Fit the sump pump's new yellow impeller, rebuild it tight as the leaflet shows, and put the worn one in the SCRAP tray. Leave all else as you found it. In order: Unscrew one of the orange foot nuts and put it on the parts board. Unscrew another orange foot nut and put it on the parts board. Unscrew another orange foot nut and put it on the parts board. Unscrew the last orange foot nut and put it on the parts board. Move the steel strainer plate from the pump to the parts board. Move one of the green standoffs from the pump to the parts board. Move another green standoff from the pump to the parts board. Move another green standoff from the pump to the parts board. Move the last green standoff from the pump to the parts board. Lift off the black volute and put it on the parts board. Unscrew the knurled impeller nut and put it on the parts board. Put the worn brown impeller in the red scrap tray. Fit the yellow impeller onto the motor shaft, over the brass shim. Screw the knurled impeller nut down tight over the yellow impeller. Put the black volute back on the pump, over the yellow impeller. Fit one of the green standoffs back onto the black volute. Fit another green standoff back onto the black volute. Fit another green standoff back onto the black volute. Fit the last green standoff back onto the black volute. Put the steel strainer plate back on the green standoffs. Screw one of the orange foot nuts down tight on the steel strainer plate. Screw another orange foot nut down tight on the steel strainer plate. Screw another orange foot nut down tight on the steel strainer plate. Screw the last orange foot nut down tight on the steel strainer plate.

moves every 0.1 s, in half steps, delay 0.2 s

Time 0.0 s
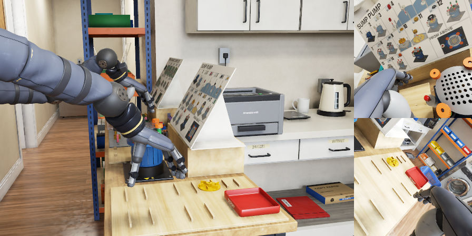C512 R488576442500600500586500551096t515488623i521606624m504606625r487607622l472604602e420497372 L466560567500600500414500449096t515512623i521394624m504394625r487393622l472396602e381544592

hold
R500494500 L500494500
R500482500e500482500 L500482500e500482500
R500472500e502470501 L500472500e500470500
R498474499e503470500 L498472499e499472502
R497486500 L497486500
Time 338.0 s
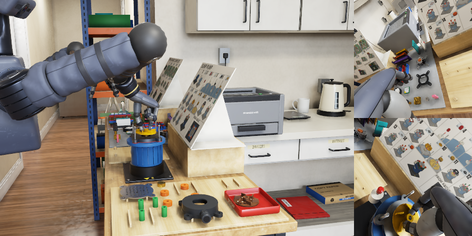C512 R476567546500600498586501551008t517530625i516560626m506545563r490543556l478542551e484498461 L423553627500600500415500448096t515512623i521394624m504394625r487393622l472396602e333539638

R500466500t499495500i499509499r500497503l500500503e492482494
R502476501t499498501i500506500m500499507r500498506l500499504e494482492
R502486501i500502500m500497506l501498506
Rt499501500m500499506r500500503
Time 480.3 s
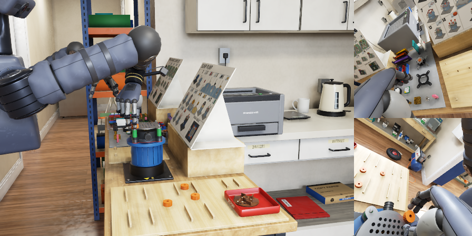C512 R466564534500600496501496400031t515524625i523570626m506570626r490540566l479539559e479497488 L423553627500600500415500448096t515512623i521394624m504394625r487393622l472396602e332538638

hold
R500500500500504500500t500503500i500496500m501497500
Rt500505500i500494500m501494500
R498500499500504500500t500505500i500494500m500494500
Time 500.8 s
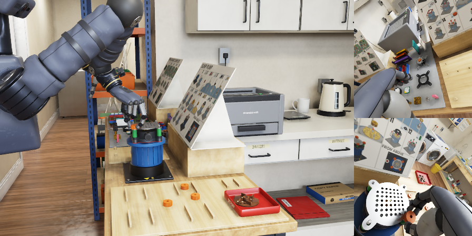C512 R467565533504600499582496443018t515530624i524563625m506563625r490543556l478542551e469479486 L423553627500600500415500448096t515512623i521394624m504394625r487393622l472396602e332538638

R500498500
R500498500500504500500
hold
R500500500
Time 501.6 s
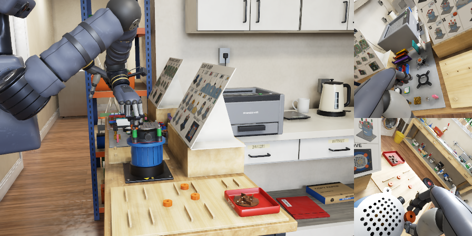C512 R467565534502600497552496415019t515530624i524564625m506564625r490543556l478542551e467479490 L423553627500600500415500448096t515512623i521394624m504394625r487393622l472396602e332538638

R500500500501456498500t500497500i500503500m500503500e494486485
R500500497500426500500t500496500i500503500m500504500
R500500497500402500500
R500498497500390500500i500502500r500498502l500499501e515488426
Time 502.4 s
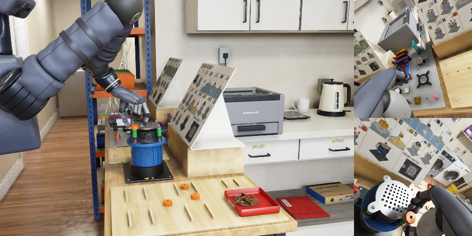C512 R467565534504600500598496517029t515525624i524569625m506569625r490541560l478540555e472477467 L423553627500600500415500448096t515512623i521394624m504394625r487393622l472396602e332538638

R503500497502396501500r500499505
R501500498503410500500r500500502e508544394
R501500498503424500500r500500502l500500501e495524428
R500500500499432502500l500500501
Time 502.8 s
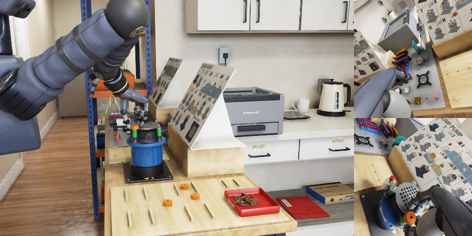C512 R467565533503600503558496581030t515525624i524569625m506570625r490540565l479538558e475486441 L423553627500600500415500448096t515512623i521394624m504394625r487393622l472396602e332538638

R502500501499436502500
R504498501502440501500l500501501e506534471
R504498501502442501500e522562474
R503500500502442501500l500501501e531582482
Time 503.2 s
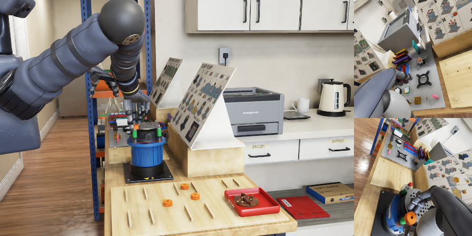C512 R466565534501600503513497599030t515525624i524569625m506570625r490540566l479538559e475491433 L423553627500600500415500448096t515512623i521394624m504394625r487393622l472396602e332538638

R501502498500438500500e533590492
R500502500500428500500e535594508
R500500500500420500500e534590528
R503500500500410500500e531572550
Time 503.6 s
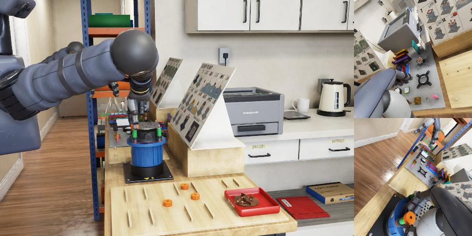C512 R467565534499600503465497594030t515524624i524569625m506570625r490540566l479539560e482510432 L423553627500600500415500448096t515512623i521394624m504394625r487393622l472396602e332538638

R502500501500398500500
R500500503500390500500
R497500503500386500500e518508609
R497500503498386499500
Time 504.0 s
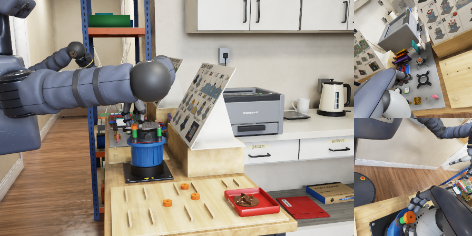C512 R467565533496600502411496545030t515524624i524569625m506570625r490540566l479539560e489521447 L423553627500600500415500448096t515512623i521394624m504394625r487393622l472396602e333538638

R499500502500386497500e501490611
R500502500500386497500e493484601
R500500500498388496500e484464596
R500500503498388496500e472426586
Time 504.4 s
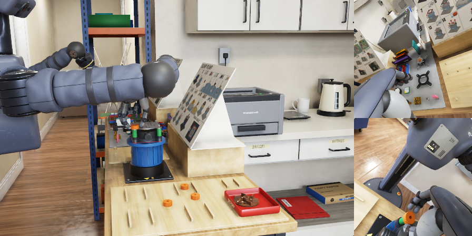C512 R467565533495600500408496461030t515524624i524569625m506570625r490540566l479539560e490520469 L423553627500600500415500448096t515512623i521394624m504394625r487393622l472396602e332537638

R500500503498386496500e458396577
R500498500498386496500t500499500e455404562
R500498500498388496500e458420543
R501500498500416497500e469446524
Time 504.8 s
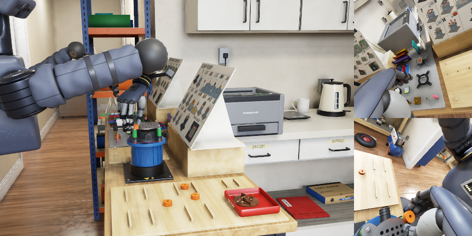C512 R466565534498600497469496405030t515524624i524569625m506570625r490540566l479539560e482503485 L423553627500600500415500448096t515512623i521394624m504394625r487393622l472396602e333538638

R501500498498462499500
hold
hold
Ri500499500
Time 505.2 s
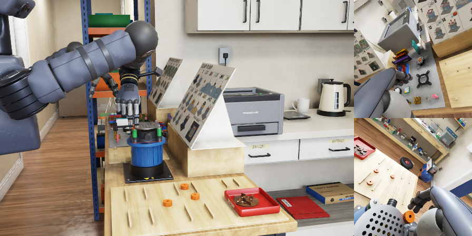C512 R467565534500600496507496400031t515524624i524569625m506570625r490540566l479539560e478496489 L423553627500600500415500448096t515512623i521394624m504394625r487393622l472396602e332538638

R500498500500502500500t500505500i500495500m500496500
hold
R501500498500504500500i500495500m500496500
R501500498501510498500t500504500i500495500m500496500
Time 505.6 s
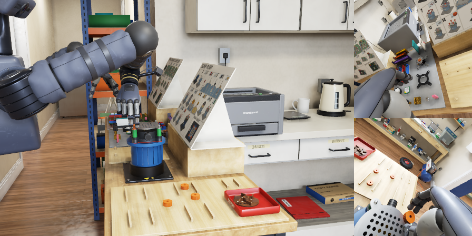C512 R467564534500600496506496400023t515528624i524565625m506566625r490540566l479539560e478496489 L423553627500600500415500448096t515512623i521394624m504394625r487393622l472396602e333538638

R500500500501526498500t500499500i500499500m500496500
R500500500500546500500m500496500e504502493
R501502498502574501500t501503499i499497499m500499499
R500500500502598501500t501509498i499494499m500498499r500500498l500500499e516508466
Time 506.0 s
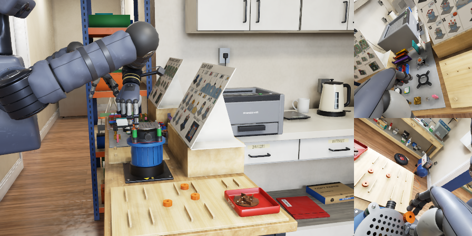C512 R467564533500600496486496401022t514527624i524564626m506563625r490540566l479539560e479497488 L423553627500600500415500448096t515512623i521394624m504394625r487393622l472396602e333538638

R501500498502608501500t501511498i499493499m500497499r500500497l501500497e517504452
R501500498500610500500t502511498m500497499r500500497e518502439
R500500500500608500500t502511497i499493497m500496498r500500497l501500497e526524420
R500500500502608501500t503512497r500500497e532546401
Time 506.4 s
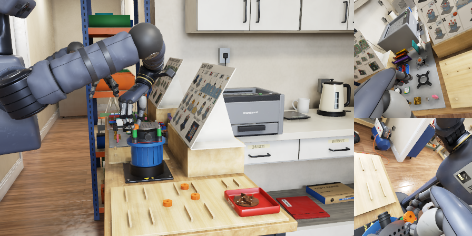C512 R467565534498600498420497441019t514529624i524563626m506563625r490540564l479539557e482498478 L423553627500600500415500448096t515512623i521394624m504394625r487393622l472396602e332538638

R500500497502610501500r500500497l500500498e525548387
R500498497502610501500i498493498r500500497l500500498
R498498499502608501500r500500497l500500498e491494393
R498498499500608500500
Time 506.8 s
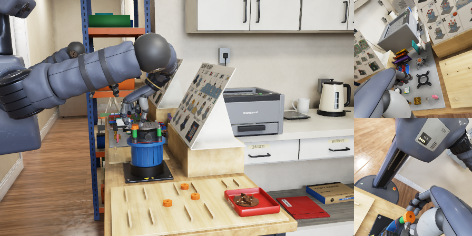C512 R467565534496600501402496520018t514530624i524563625m506563625r491540560l479539554e487506455 L423553627500600500415500448096t515512623i521394624m504394625r487393622l472396602e332538638

R498500499500610500500r500501498l500501498e470468409
R498500499503608500500
R497498500503594500500e455434454
R499498502500582500500t504511497r499501499l500501499
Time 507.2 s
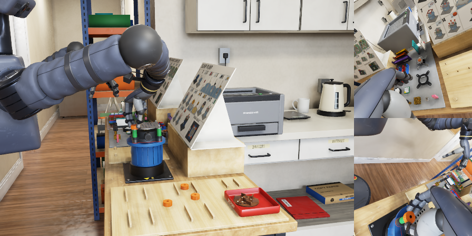C512 R467565533498600503448496585018t514530624i524563625m506563625r491541557l479540552e480499436 L423553627500600500415500448096t515512623i521394624m504394625r487393622l472396602e332538638

R499500502500574500500
R499498502501558498500e446404530
R497498500498544499500t504512497r500502499e466446521
R500500500500540500500e483474514
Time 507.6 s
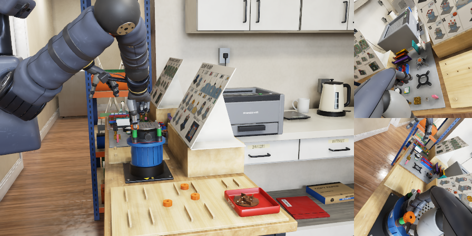C512 R467565533500600504500496600018t513529624i524562625m506563625r490541557l478541551e469479437 L423553627500600500415500448096t515512623i521394624m504394625r487393622l472396602e333538638

R500500500500540500500e495490509
R499498502498538499500t507512497l500501500e507506504
R499500502498548499500e523526504
R500500500500568500500e537540518
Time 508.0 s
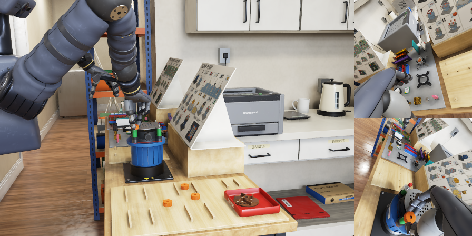C512 R467565533501600504528496596018t512530624i524562625m506564625r490543556l478542551e468477439 L423553627500600500415500448096t515512623i521394624m504394625r487393622l472396602e333538638

R502498501500586500500e535528548
R502498501500598500500
R500498503498606499500e487460623
R500500503498610499500
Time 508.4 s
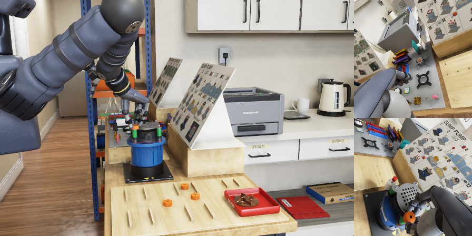C512 R467565533502600503578497563018t513530624i524562625m506564625r490543556l478542551e474481449 L423553627500600500415500448096t515512623i521394624m504394625r487393622l472396602e333538638

R500498503501612498500t509512497e467470629
R502500501498612499500
R500500500497606500500
R500500497499570502500t504512497i499495499m499493498e496514551
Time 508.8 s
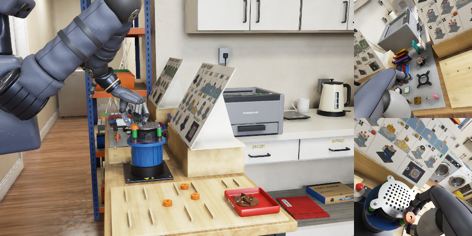C512 R467564534504600499597496475018t517530624i524561625m506564625r490543556l478542551e468474476 L423553627500600500415500448096t515512623i521394624m504394625r487393622l472396602e332538638

R498500496500526500500
Rt499509497
hold
Rt499508498i499497499m500494498
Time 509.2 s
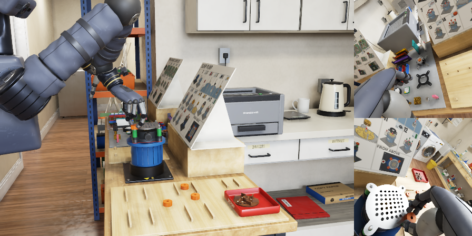C512 R467564534504600499589496455016t519531624i524561625m506564625r490543556l478542551e467476483 L423553627500600500415500448096t515512623i521394624m504394625r487393622l472396602e333538638

Rt500503499i500499499m500498499
Rt500499500i500501500m500501500
R498486496t500498500i500502500m500502500
R500472494t500497500i500503500m500503500
R502466491500496500500t500496500i500503500m500504500
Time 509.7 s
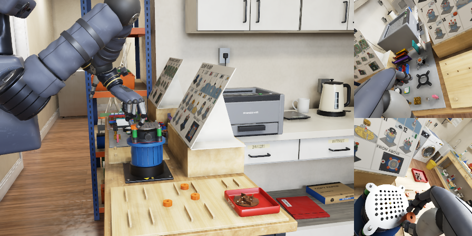C512 R467564534504600498589495455019t519529624i525562625m506565626r490543556l478542551e467476482 L423553627500600500415500448096t515512623i521394624m504394625r487393622l472396602e333538638

R508470481500494500500t498489500i500513500m500510500r500498504l501498503
R527480450499488502500t497491500r500499503l500499503
R549490418499482502500t497493500i499508500r500498506l500499504
R567502402502478501500r500500504l500499502
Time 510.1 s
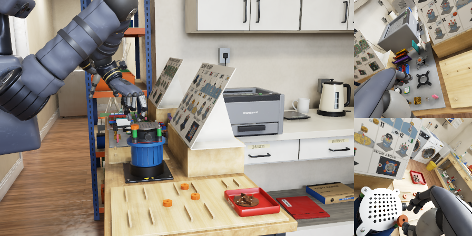C512 R469557528504600498591495459039t517520624i524573625m506575626r490542559l478541553e468473472 L423553627500600500415500448096t515512623i521394624m504394625r487393622l472396602e332538638

R577514400500476500500r500500504l500500502
R585526409500474500500r500500502l501498503e527580347
R590536422500474500500t499500500r500500502e529624349
R592550429500474497500r500500502l501499503e515648361
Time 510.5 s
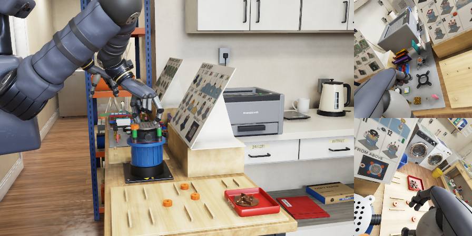C512 R483559509503600499597496474044t516517624i524576625m506577626r490541563l478540556e473484439 L423553627500600500415500448096t515512623i521394624m504394625r487393622l472396602e332538638

R592562434500472497500r500500502e493640381
R586578445500474497500r500499501e480612409
R574592456500474497500e475588434
R557604470500476497500m501500500e481566458
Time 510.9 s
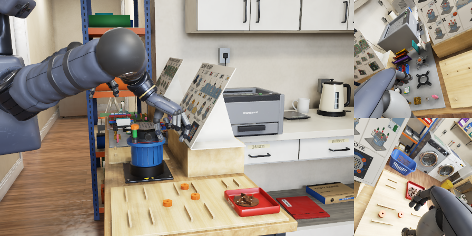C512 R503571494503600500600497495044t515517624i524576625m506577626r490541566l479539559e473513413 L423553627500600500415500448096t515512623i521394624m504394625r487393622l472396602e332538638

R541610480501478498500e488552477
R523592488500482500500e496538492
R510564495500486500500e500522497
R504542501501492498500
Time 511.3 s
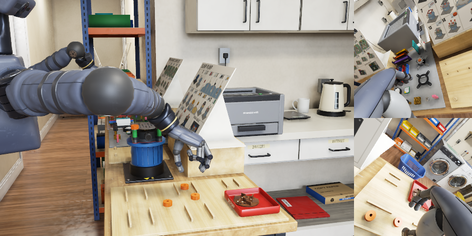C512 R514593487503600500599497512044t515517624i524576625m507577626r490540566l479539560e470525407 L423553627500600500415500448096t515512623i521394624m504394625r487393622l472396602e332538638

R500532503501496498500
R499518502
R500506500
hold
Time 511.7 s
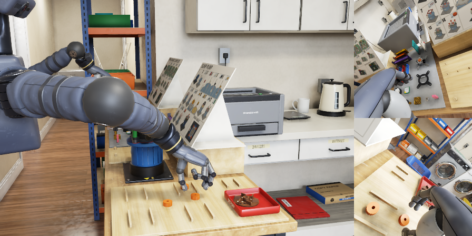C512 R514602487504600501598496518044t515517624i524576625m507577626r490540566l479539560e471527408 L423553627500600500415500448096t515512623i521394624m504394625r487393622l472396602e332538638

hold
hold
hold
R500514500t500505500i500495500m500495500
R500524500
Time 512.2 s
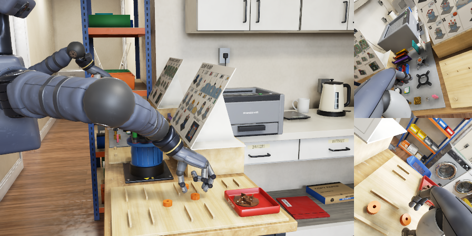C512 R514602487504600501598496518044t515517624i524576625m507577626r490540566l479539560e471527408 L423553627500600500415500448096t515512623i521394624m504394625r487393622l472396602e332538638

R500524500i500495500m500494500
R500516500t500504500i500495500m500494500e503510503
R500508500i500495500m500494500e501508498
Rt500503500i500495500m500494500e500506500
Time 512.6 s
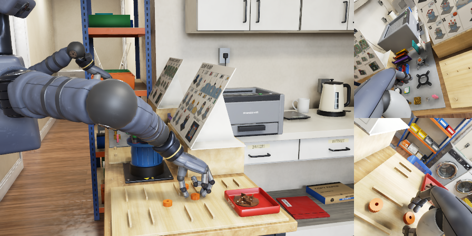C512 R514607487504600501598496518032t515523624i524569625m507569626r490540566l479539560e472528409 L423553627500600500415500448096t515512623i521394624m504394625r487393622l472396602e332538638

Rt500504500i500495500m500494500
Rt500504500i500495500m500494500
Rt500504500i500495500m500494500
Rt500499500i500495500m500499499
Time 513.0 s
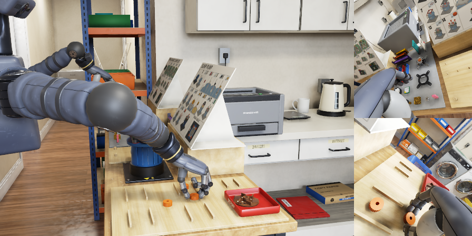C512 R514607487504600501598496518022t515526624i524563626m507562626r490540566l479539560e471529409 L423553627500600500415500448096t515512623i521394624m504394625r487393622l472396602e333538638

R500496500i500494500
R500474500t500505499i500499499m499496498
R500452500t501512498i499498499m499494499r500500498l500501498
R500454500500496500500t501511498i499499499r500500497l500500497
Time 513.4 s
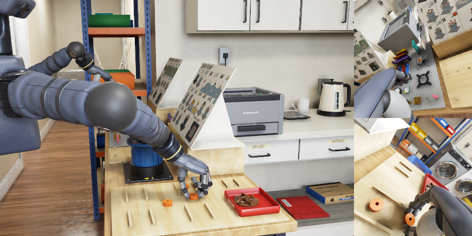C512 R515605487504600501598496518021t515524625i524559626m506561625r490540566l479539560e471528408 L423553627500600500415500448096t515512623i521394624m504394625r487393622l472396602e333538638

R499464502500488500500t501510498i499497499r500500497l501500497
R499460502500474500500i499496498m500494497r500500497l501500497
R500448503500458500500t500510498r500500497
R495434509500442500500r500500497l500500498
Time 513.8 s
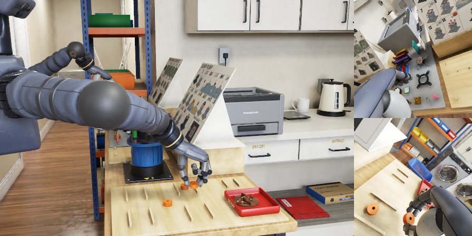C512 R514595488504600501596496528019t515526624i523560625m506560626r490540562l479539556e467527404 L423553627500600500415500448096t515512623i521394624m504394625r487393622l472396602e333538638

R491426513500430500500i500496499r500500497l500500498
R490424521500422500500t500512497m500494498l500501498
R488430529500418500500t500513497i499495499r500501498l500501498
R485434537500414500500m500493497
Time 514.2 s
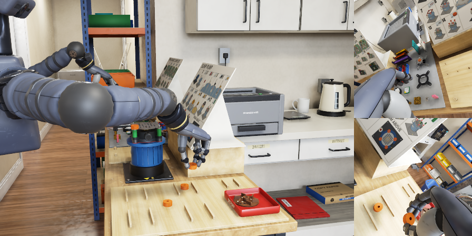C512 R513580491503600503571496571019t515526625i524560625m506560625r491540559l479540553e461527399 L423553627500600500415500448096t515512623i521394624m504394625r487393622l472396602e333538638

R480438546500410500500t500513497r499501498l500501499e534468537
R476442553500406500500l500501499
R472448560499400502500
R467458569499394502500m499492497r500502499l500501499
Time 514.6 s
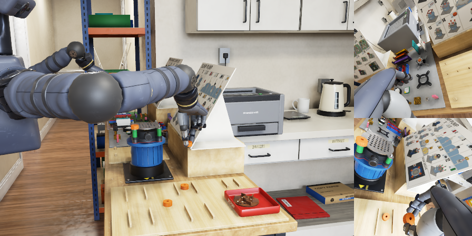C512 R509566500501600504511496599018t515527624i523560625m507560626r490541557l478541551e468521406 L423553627500600500415500448096t515512623i521394624m504394625r487393622l472396602e332538638

R467466577500392500500
R465474578499392502500e562476634
R462480578499394502500e552478646
R462484578500394500500e538486656
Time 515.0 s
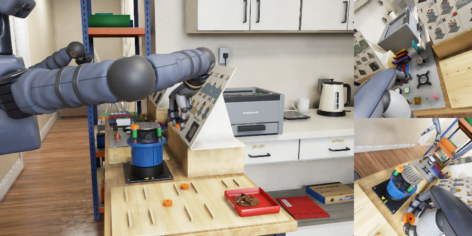C512 R501557518498600502428497570018t515527624i523560625m506560626r490543556l478542551e483515430 L423553627500600500415500448096t515512623i521394624m504394625r487393622l472396602e332538638

R461492580500394500500e522490663
R461496583500394500500e504494666
R464498577500406500500e490498654
R467498567498422499500e478498628
